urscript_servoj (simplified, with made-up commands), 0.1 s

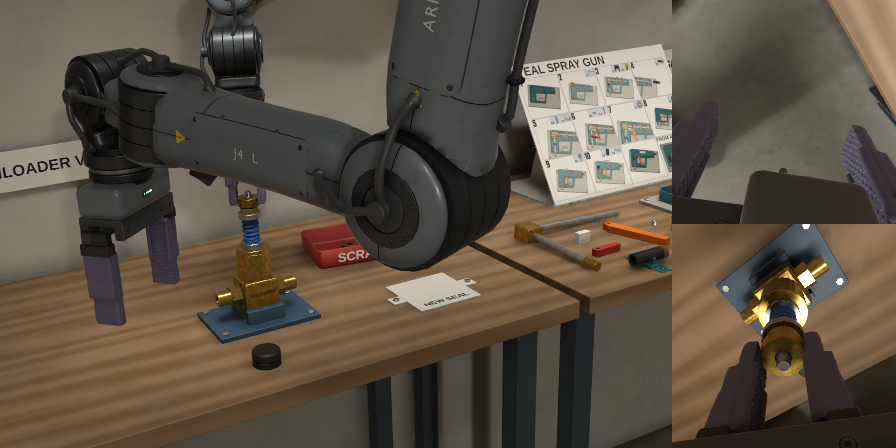R joints 57 41 -79 70 -71 -16 2, 507 -306 1047, -2 5 -100, -93 -37 0, 30. L joints 6 -3 -20 95 -4 -102 24, 439 91 1071, 0 0 -100, 0 -100 0, 94. Torso joints 728. Base. Camera -50 794 1421, 34 -88 -33, -94 -34 -5
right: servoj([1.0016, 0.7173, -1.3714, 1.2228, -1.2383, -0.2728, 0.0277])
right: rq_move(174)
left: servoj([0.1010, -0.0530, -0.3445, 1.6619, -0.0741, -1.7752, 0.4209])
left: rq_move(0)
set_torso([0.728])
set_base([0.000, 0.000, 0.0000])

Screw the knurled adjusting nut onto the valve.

right: servoj([0.9432, 0.7246, -1.2713, 1.2292, -1.2545, -0.3361, 0.4705])
right: rq_move(255)
left: servoj([0.1024, -0.0538, -0.3458, 1.6601, -0.0738, -1.7744, 0.4218])
set_base([0.000, 0.000, -0.0001])
